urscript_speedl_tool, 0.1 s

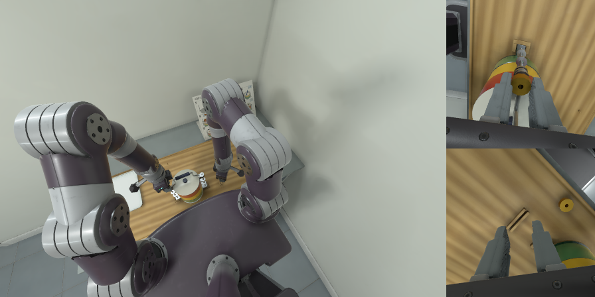R 2 757 301, 1 100 0, -24 1 -97, 31. L -255 683 225, 0 100 0, -42 0 91, 25. Base. Camera 887, 0 85 53, 100 0 0

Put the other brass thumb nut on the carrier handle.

speedl(in_tool([-0.048, 0.166, 0.083, 0.00, -0.08, -1.47]), a=5) # right
rq_move(171) # right
speedl(in_tool([0.000, 0.000, 0.000, 0.00, 0.00, 0.00]), a=5) # left
rq_move(203) # left
set_base([0.000, 0.000, 0.00])
